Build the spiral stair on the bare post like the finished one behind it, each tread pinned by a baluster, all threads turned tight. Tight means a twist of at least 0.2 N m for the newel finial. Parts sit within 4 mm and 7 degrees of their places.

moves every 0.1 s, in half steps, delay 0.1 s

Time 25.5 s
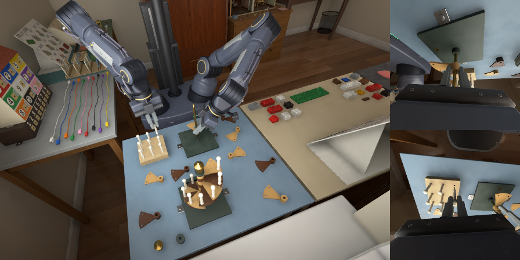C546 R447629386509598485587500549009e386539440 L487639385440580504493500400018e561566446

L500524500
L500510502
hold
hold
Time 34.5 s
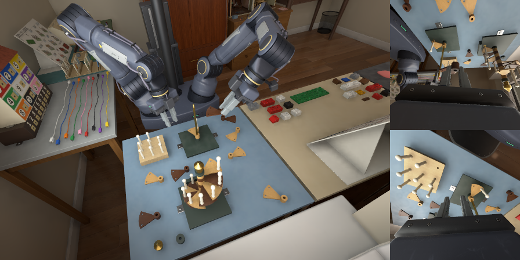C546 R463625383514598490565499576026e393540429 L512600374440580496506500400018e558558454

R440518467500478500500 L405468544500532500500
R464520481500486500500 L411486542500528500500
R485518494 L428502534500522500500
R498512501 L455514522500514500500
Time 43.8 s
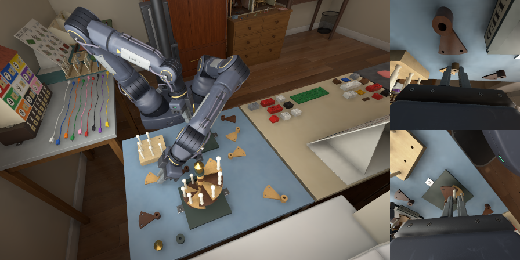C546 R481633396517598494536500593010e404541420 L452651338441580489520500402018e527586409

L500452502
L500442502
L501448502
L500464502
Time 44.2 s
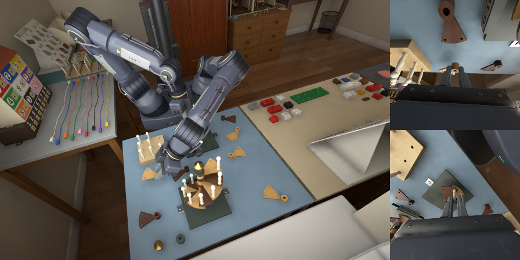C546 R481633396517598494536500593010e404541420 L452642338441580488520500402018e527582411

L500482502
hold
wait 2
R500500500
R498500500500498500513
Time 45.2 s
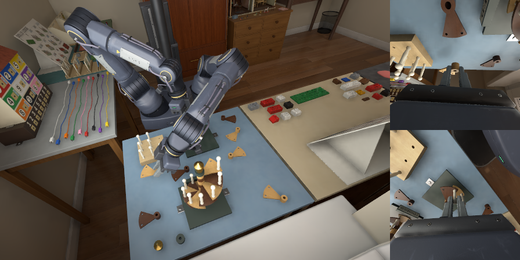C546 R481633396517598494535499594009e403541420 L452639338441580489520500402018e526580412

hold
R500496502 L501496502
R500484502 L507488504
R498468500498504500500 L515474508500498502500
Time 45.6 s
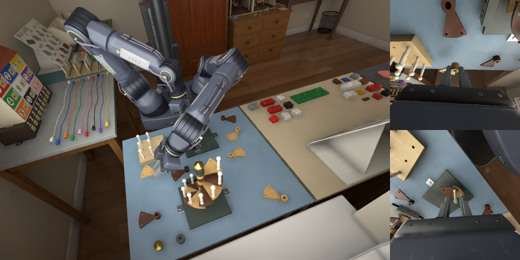C546 R481633396517598494535499594022e403541420 L453638338441580489520500402018e526580412

R483454484500516500500 L529450515500496502500
R465452465500528502503 L542428523500494500500
R441470440500538502500 L551412527500492498500
R426494424500540500500 L553408528500492498500
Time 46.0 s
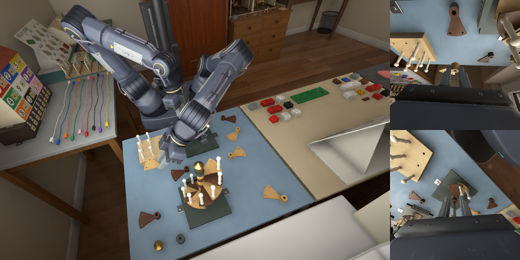C546 R476624391515598492547500588022e400540423 L459627341441580486523500403018e530575416

R418512414500542500500 L553406528500492500500
R420514416500540500500 L555408528500492500500
R426514424500536500500 L556406530500492500500
R439512439498530500500 L553410534500492500500
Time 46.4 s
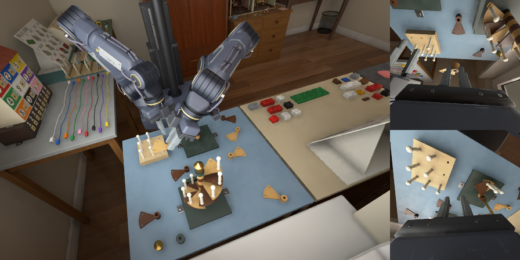C546 R460626374513598488570499571025e395541426 L470609346443580483529500404018e536565426

R462518464498518501500 L552418546500492500500
R483520484 L551430562500492500500
R497516497 L545450583500494500500
L536472597502494500500
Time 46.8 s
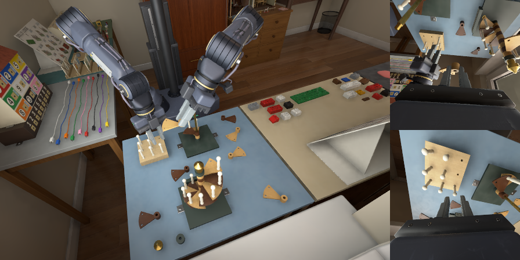C546 R453630367511598486578500563025e394541425 L481593356444580479535500406018e541556439

L526496603502492500500
L520508604500492500500
L514518592500494500500
L511520573502496500500
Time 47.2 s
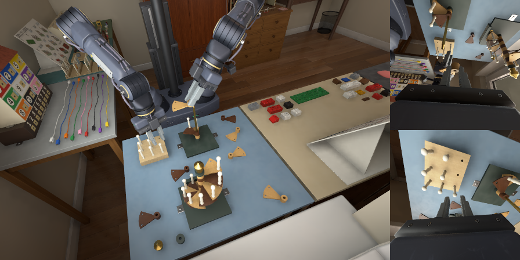C546 R453630367511598486578500563025e394541424 L486592377445580476540500408018e546547462

L507522545
L503520519
L499514504
hold
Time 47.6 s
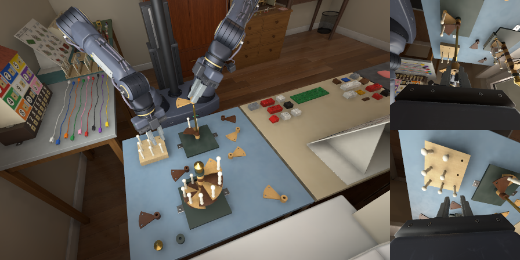C546 R453630367511598486578500563025e394541424 L488597384445580476541501409018e546544472

hold
hold
R500506502 L500506502
R500514502 L500516502
R500524502 L500524502
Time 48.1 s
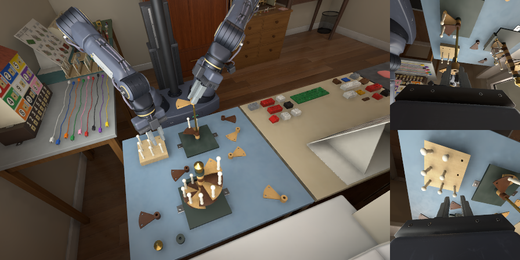C546 R453631367511598486578500563025e394541424 L488598384445580476541501409018e546544472

R498530501 L500528502e510506492
R498526501 L500540502e513508491
R500516502500500500474 L500554502e512508486
L500572502e513510481
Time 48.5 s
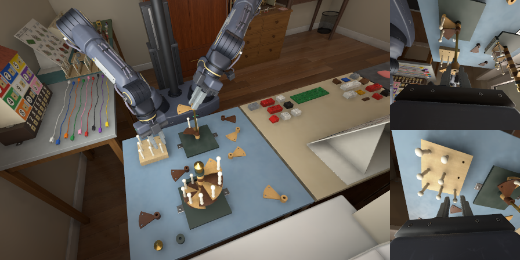C546 R453637367511598486578500563025e396542422 L488605384445580476541501409018e547545471

L500584502e516514475
L500590502e518520469
R500500502 L500588502e519522466
L500582502
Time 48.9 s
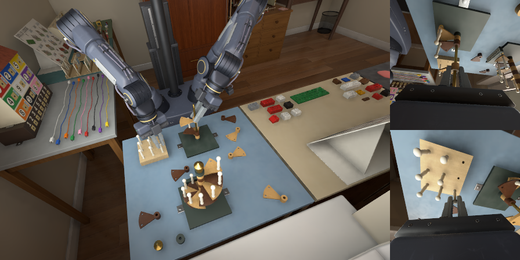C546 R453637367511598486578500563010e396542421 L488623384445580476541501409018e550548466

L500568502
L500546502
R500498502 L500528502
R500490502 L500512502
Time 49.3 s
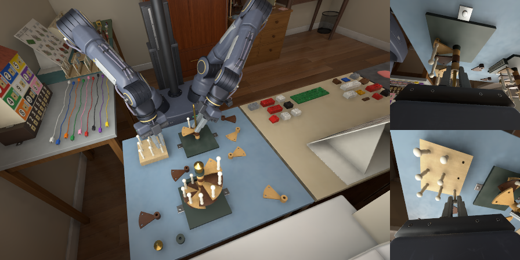C546 R453637367511598486578500563009e396542421 L487635384445580476541501409018e553552460

R500480500 L500504502
R500468500
R500462502
R500466502
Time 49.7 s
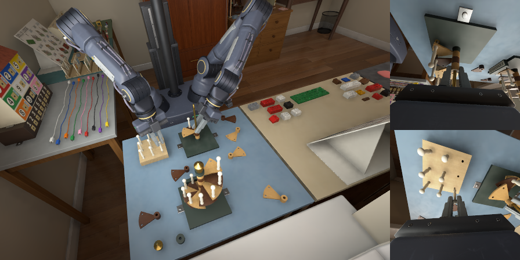C546 R453633367511598486578500563009e395541423 L487636384445580476541501409018e554553459

R500476500
R500488502 L500502502500500498500
hold
hold
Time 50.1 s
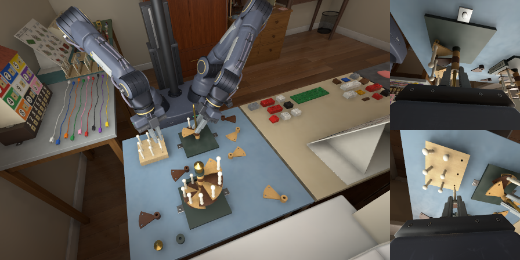C546 R453629367511598486578500563009e394541425 L487636384445580476541500409018e554553459

hold
hold
hold
hold
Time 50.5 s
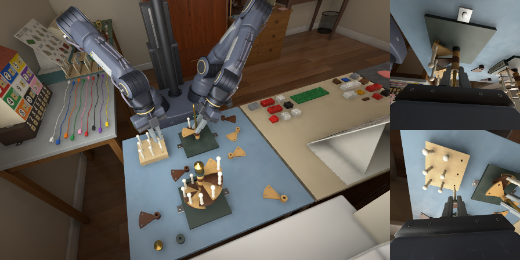C546 R453629367511598486578500563009e394541425 L487636384445580476541500409018e553553459

hold
hold
hold
L500502502500500500514
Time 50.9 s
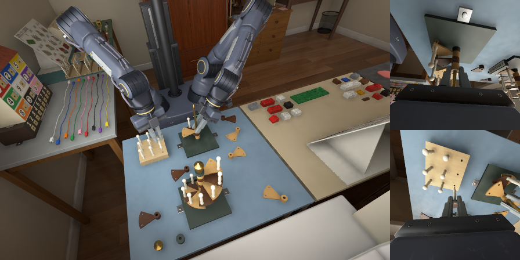C546 R453629367511598486578500563009e394541425 L487636384445580476541500409018e553553459

hold
hold
hold
L500498502
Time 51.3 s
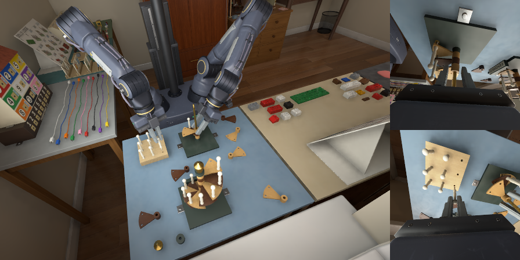C546 R453629367511598486578500563009e394541425 L488637384445580476541500409032e554553459

hold
R501498502500502500500
R508496508500506500500
R518490519500512500500
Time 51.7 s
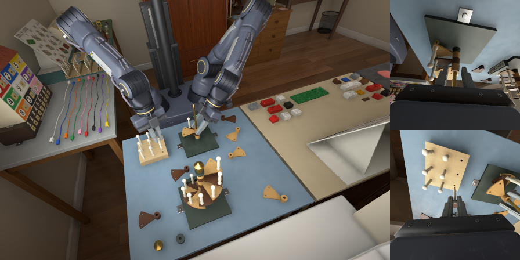C546 R453629367511598486578500562009e394541425 L488636384445580476541500409032e554553459

R533482533500522500500
R545476544500530500500 L501494502
R551472552500534500500 L509484504
R554470557500538498500 L521472507
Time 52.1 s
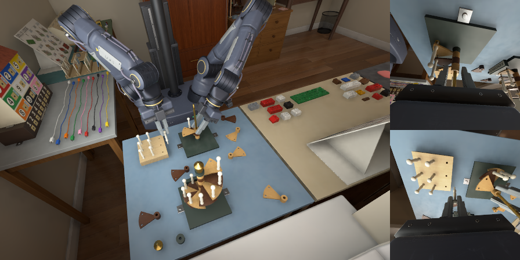C546 R461625374508598485587500548009e396540426 L488636384445580476541500409032e554553459

R556470557500538498500 L538458505500498500500
R552474554500536498500 L553456493500496500504
R548480549502532500500 L565476463500494500500
R537488540502526500500 L572500433500494500500
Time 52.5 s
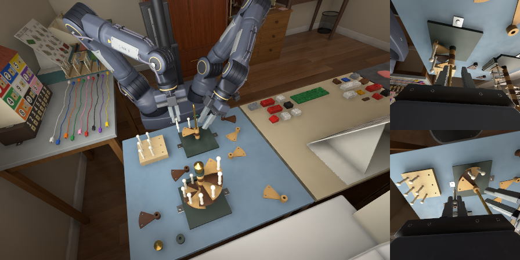C546 R472619385505598483597499524009e400539426 L497628384446580475542500409033e554551466

R523504522 L576514418500494500500
R508514510 L577514414500492500500
R500512502 L574514417500492500500
L569516414498492500500
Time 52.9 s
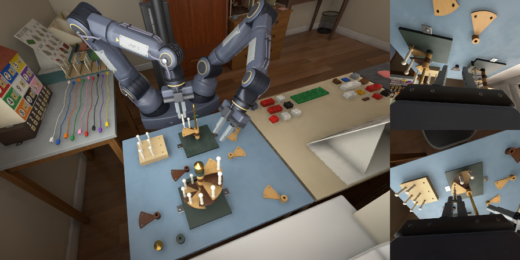C546 R476620389503599484599500516009e404539425 L512631367446580472547501412036e559557457

L544520412499492498500
L506522417499492498500
L450520442498492500500
L409518469498490500500
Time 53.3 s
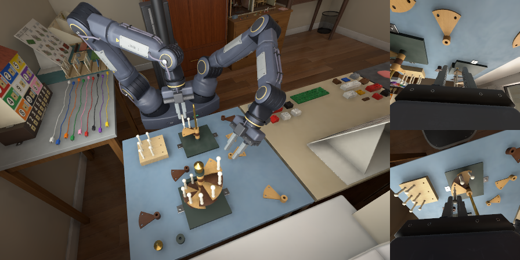C546 R476621389503599484599500516009e404539425 L518635350448580470551500414036e560566444

L387514491500490500500
L381514497500492500500
L385512498498492500500
R500500502 L391512500498492500500
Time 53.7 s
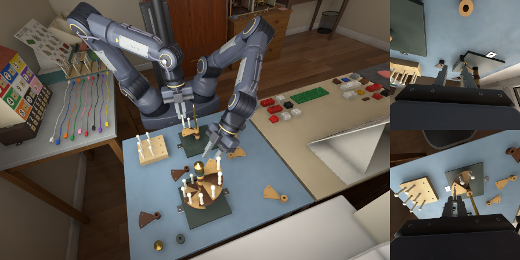C546 R476621389503599484599500516009e404539425 L496639347450580466556500417036e552565437

L403512501500494500500
L424514500500494500500
L457518500
L483518502
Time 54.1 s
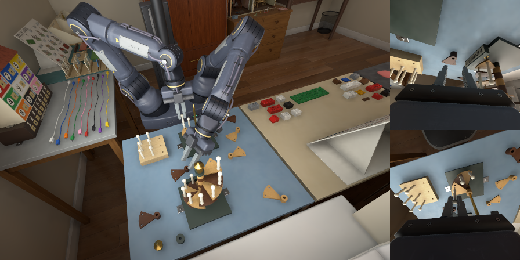C546 R476621389503599484599500516009e404539425 L478642347452580464560500420036e541562431

L498512501
hold
hold
hold
R501502504 L499506504
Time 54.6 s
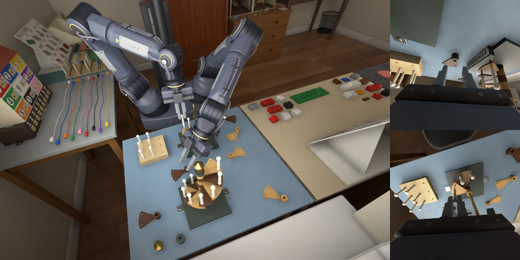C546 R476621389503599484599500516009e404539425 L477644347452580464560500420036e540563430

R502504507 L499514504
R502508509498500500500 L500526502
R500510506 L500530500
R498514501 L500526502
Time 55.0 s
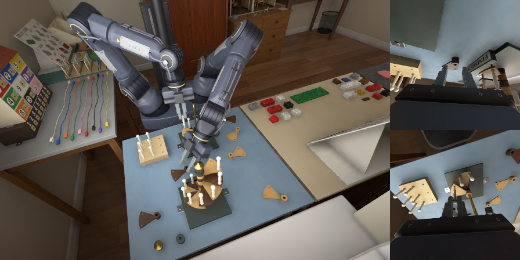C546 R476622390503598483599499516009e405539425 L477648347452580464560500420036e540564429

R497518497 L500516502500500500464
R497518495
R497518495 L500502500
R499516498e506504485
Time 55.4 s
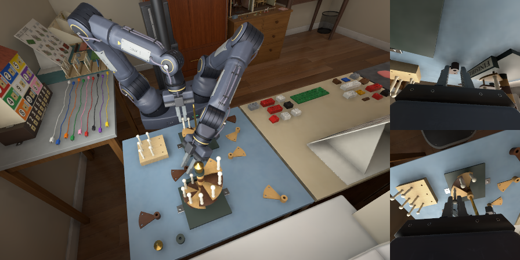C546 R476626389503598483599499516009e405539424 L477651347452580464560500420020e540566427

R500514500
hold
hold
hold
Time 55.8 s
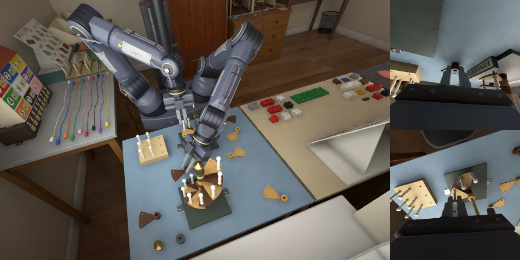C546 R476628388503598483599499516009e406540422 L477651347452580464560500420018e540566427

R500500502 L500498502
L500486502
L500472502
L500452502
L500442502
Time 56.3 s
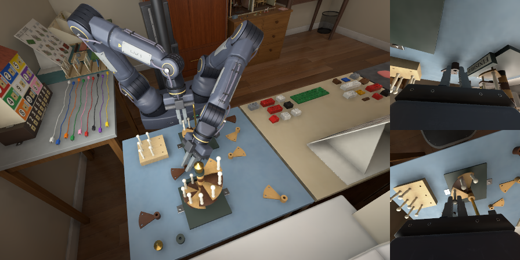C546 R476628388503598483599499516009e406540422 L477648347452580464560500420018e540565428

L498448501
L498464501
hold
hold
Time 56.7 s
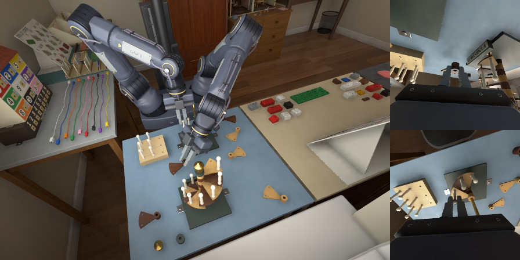C546 R476628389504598483599499516009e406540422 L477639347452580464560500420018e539561432

hold
L500498502
R500500502500500502513
hold
hold
